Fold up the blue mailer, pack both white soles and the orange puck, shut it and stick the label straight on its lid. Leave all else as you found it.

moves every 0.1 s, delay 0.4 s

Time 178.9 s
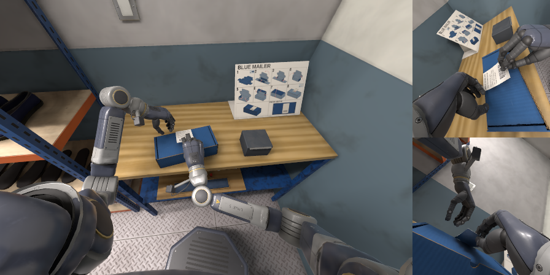C550 R478615342475541588493409541000t515540623i523551625m506552624r490543556l478542551e568622265 L454612356500600500417500444021t515471625i521435625m504435625r487434622l472432609e414610289

hold
hold
hold
R502500498
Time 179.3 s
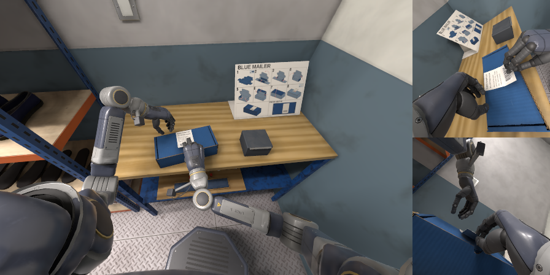C550 R478619340476546585491412546000t515540623i523551625m506552624r490543556l478542551e569624261 L455612356500600500417500444021t515471625i521435625m504435625r487434622l472432609e414610289

L502498499
hold
hold
hold
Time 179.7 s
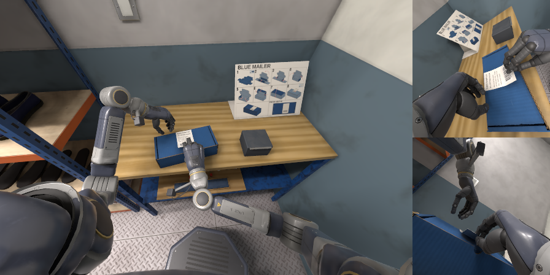C550 R479619340476546585491412546000t515540623i523551625m506552624r490543556l478542551e569624261 L455612356500600500417500444021t515471625i521435625m504435625r487434622l472432609e414610289

R501499498 L515503502
R501499497500499500500 L530507505
R502499496 L536509506
R502499496e503499501 L533508506
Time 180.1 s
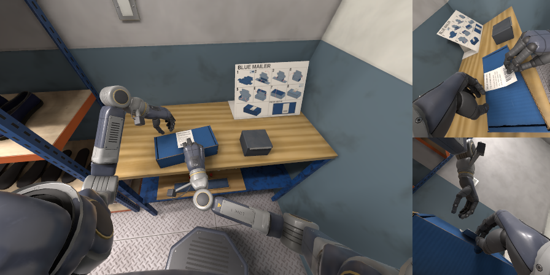C550 R479619340476546585491412546000t515540623i523551625m506552624r490543556l478542551e569624261 L455612356500600500417500444021t515471625i521435625m504435625r487434622l472432609e414610289

L520505503500500500500
R500499498
hold
hold
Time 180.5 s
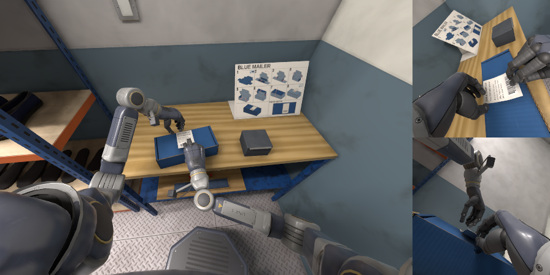C550 R479619339475547585491412546000t515540623i523551625m506552624r490543556l478542551e569624260 L467615359500600500417500444021t515471625i521435625m504435625r487434622l472432609e418611291

hold
hold
L505504500
L509509501
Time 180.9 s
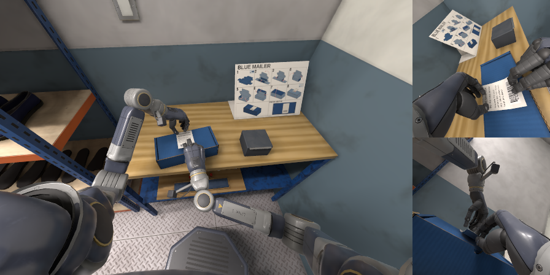C550 R479619339475547585491412546000t515540623i523551625m506552624r490543556l478542551e570624261 L470616360500600500417500444021t515471625i521435625m504435625r487434622l472432609e420611293

L509510501
L506509500
L503508499
L501508499
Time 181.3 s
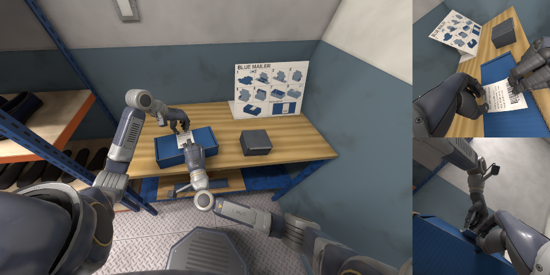C550 R479619339475547585491412546000t515540623i523551625m506552624r490543556l478542551e570624261 L471617360500600500417500444021t515471625i521435625m504435625r487434622l472432609e421611293

hold
hold
Rt499505499
Rt500502500i500499500m500499500 Lm500500501
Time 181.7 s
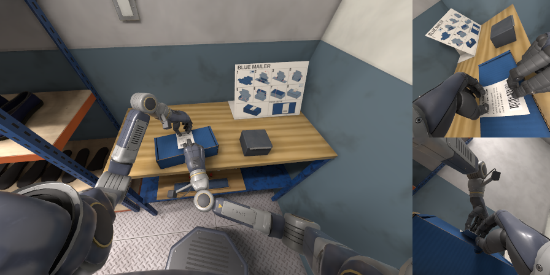C550 R479619339475547585491412546000t515539623i523551625m506552624r490543556l478542551e570624261 L473620361500600500417500444021t515471625i521435625m504435625r487434622l472432609e422613292

Rt500499500i500501500m500501500
Rt500498500i500502500m500502500
Rt500497500i500503500m500503500
Ri500503500 Lt500499499
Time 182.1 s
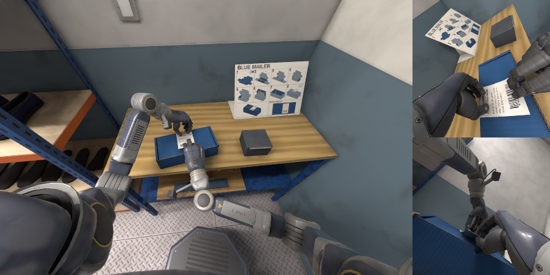C550 R479619340475546585491412546000t515539623i523551625m506552624r490543556l478542551e570624262 L473621361500600500417500444021t515472625i521435625m504435625r487434622l472432609e422613293

Li500499500
Rt500499499
Lm500498501
Lt500495499i500501500m500500501
